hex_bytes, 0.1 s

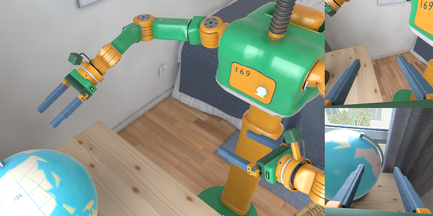R -295 558 552, -67 41 -62, -68 -1 73, 61. L 185 554 458, -50 38 78, 84 -2 55, 80. Camera 1673, 1 69 72, 100 -1 0

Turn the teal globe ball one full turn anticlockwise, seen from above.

83D7BF74580080A80A0007FF8047FD800800800000
